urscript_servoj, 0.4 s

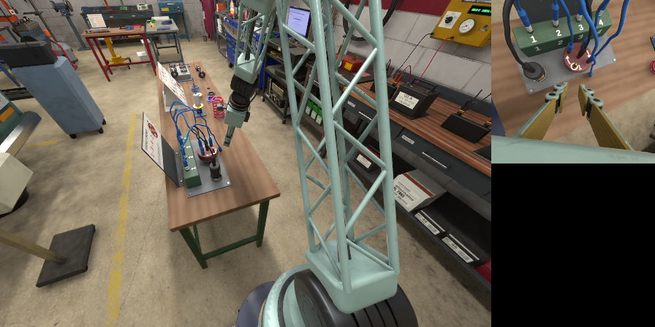R joints 6 34 117 41 19 -105, 787 -2 989, 27 19 -94, 86 -49 15, 30. Torso joints 154. Camera 56 181 1585, 65 -25 -72, -36 -93 0
servoj([0.0966, 0.5907, 2.0403, 0.7186, 0.3259, -1.8354])
rq_move(212)
set_torso([0.154])

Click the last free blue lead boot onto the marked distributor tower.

servoj([0.1844, 0.7853, 1.8332, 0.9591, 0.5118, -2.3924])
